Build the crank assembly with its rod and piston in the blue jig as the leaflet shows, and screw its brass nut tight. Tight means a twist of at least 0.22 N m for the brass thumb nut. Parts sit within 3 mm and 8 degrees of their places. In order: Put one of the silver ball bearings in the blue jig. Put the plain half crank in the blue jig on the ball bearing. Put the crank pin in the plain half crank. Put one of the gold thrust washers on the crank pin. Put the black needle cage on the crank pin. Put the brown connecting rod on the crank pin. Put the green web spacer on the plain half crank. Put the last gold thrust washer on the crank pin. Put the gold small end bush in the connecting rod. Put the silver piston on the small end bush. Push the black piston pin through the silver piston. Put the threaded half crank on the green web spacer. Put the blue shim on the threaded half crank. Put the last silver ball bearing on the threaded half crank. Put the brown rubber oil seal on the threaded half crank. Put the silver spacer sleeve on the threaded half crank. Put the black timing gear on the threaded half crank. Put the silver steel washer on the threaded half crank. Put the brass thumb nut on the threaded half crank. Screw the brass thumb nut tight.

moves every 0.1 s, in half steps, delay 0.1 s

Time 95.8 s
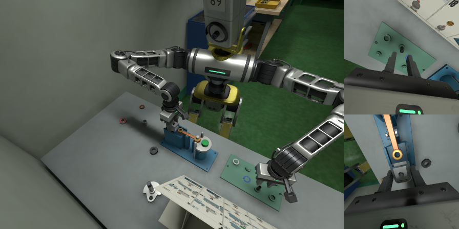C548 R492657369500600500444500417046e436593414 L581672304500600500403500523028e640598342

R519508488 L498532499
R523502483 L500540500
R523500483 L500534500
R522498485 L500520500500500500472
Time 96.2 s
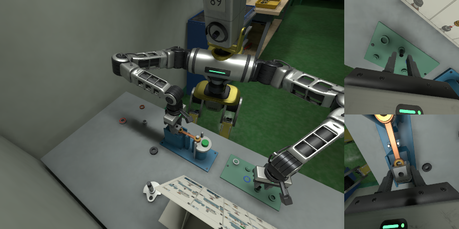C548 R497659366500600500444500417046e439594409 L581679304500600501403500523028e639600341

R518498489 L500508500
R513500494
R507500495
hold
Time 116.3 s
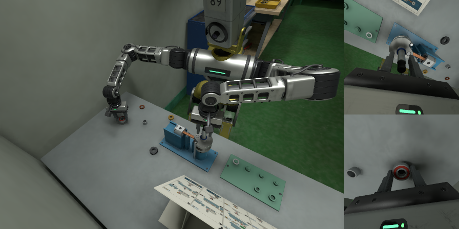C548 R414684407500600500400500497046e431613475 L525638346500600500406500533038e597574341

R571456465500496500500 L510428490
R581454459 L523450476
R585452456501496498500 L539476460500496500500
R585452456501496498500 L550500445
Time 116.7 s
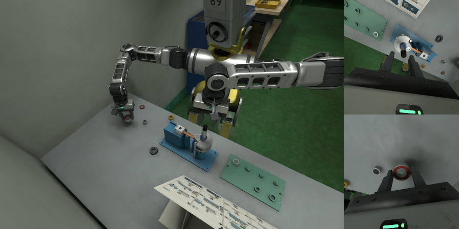C548 R428675400499600500400499495046e430611472 L528623344500600500406500533038e600569344

R585450456 L555526440500496500500
R585450456500496500500 L557548441501496498500
R585452456e491460435 L556562442500496500500
R585452456501496498500e495456428 L554568441500496500500
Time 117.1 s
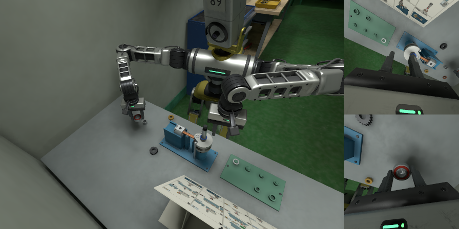C548 R446665390499600500400499492046e427606460 L539627332500600500405500530038e611574341

R584450458e501460422 L554566441500496500500
R584452458501496498500e507458419 L554566441498494499500
R585452456498496499500e514454418 L556566442
R585450456498496499500e522454418 L556568442500496500500
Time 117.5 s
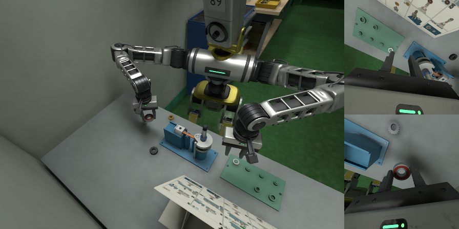C548 R464654381500600501401500490046e427597443 L551641319500600500404500527038e620582339

R585450456e529454417 L554566441500496500500
R585450456500498500500e534454420 L551562444500496500500
R584450458500496500500e543456421 L543552453
R584450458e549458427 L530536469498498499500
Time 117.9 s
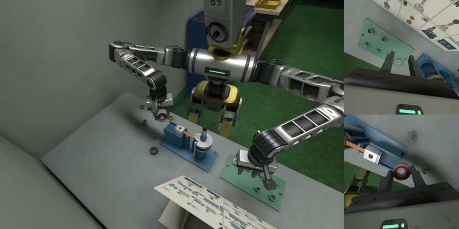C548 R482644372500600500401500488046e434587425 L562655307500600501403500524038e626590338

R584452458498496499500e554460430 L517520482
R584452458498496499500e562462432
R585450456e565464438
R585450456500496500500e571468441
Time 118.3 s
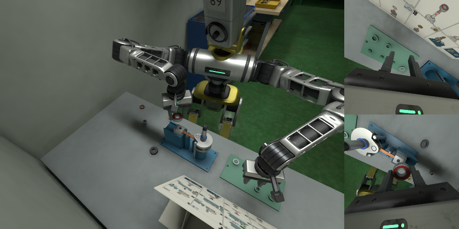C548 R500633363499600500401500485046e445578409 L567661302500600500403500523038e628593338

R582452457e572472447
R578454460498496499500e572474454
R566462466
R545474477
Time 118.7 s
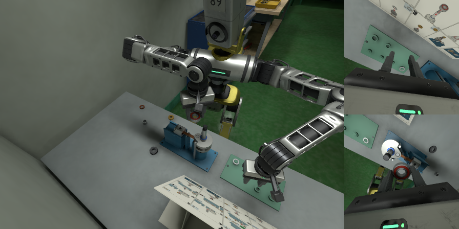C548 R518623354499600500402500482046e461572398 L566661302500600500403500523038e628592338

R526484487
hold
hold
hold
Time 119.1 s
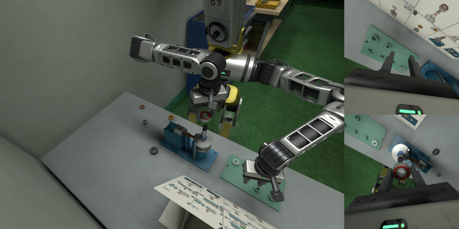C548 R525619350500600500402500482046e468570394 L566661302500600500403500523038e628592338

hold
hold
R500500500
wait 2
R502506489
R505514480
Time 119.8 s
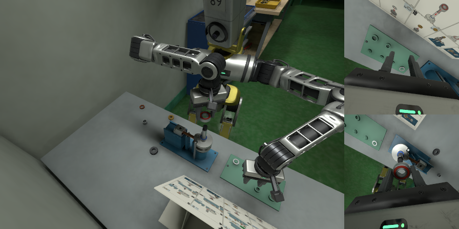C548 R525619350500600500402500482046e467570394 L566661302500600500403500523038e628592338

R505528480
R503536486
R501538494
R501538498
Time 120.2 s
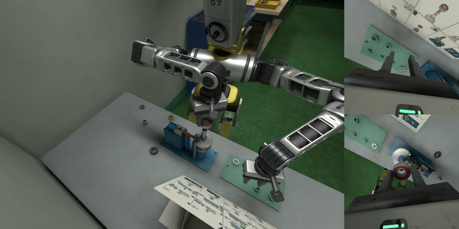C548 R526625347500600500402500482046e469573392 L566661302500600500403500523038e628592338

R500536500
R500536500
R500540500
R500546500
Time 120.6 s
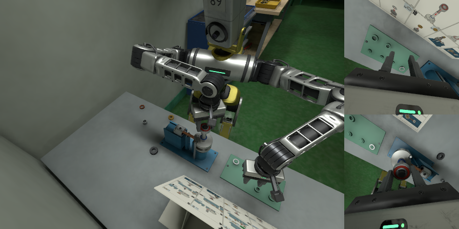C548 R526634346500600500402500482046e468576390 L566661302500600500403500523038e628592338

R499550502
R500550500
R500540500
R500526500
